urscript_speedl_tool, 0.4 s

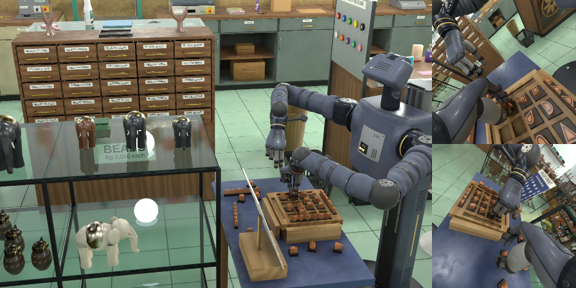R 253 904 1840, 0 100 0, -18 0 -98, 26, tips 15 26 124, 23 67 126, 6 67 126, -10 40 66, -21 39 60. L 296 947 1695, -1 100 2, 15 2 -99, 8, tips 15 -36 124, 24 -60 125, 6 -60 125, -10 -43 56, -22 -42 50. Camera 1828, 0 41 91, 100 0 0

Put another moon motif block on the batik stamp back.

speedl(in_tool([0.000, 0.000, 0.000, 0.00, 0.00, 0.00]), a=5) # right
rq_move(186) # right
set_thumb([0.000, 0.000, 0.000]) # right
set_index([0.000, 0.000, 0.000]) # right
set_middle([0.000, 0.000, 0.000]) # right
set_ring([0.000, 0.000, 0.000]) # right
set_little([0.000, 0.000, 0.000]) # right
speedl(in_tool([-0.002, 0.007, 0.017, 0.01, -0.05, 0.00]), a=5) # left
rq_move(255) # left
set_thumb([0.000, 0.000, 0.000]) # left
set_index([0.000, 0.000, 0.000]) # left
set_middle([0.000, 0.000, 0.000]) # left
set_ring([0.000, 0.000, 0.000]) # left
set_little([0.000, 0.000, 0.000]) # left
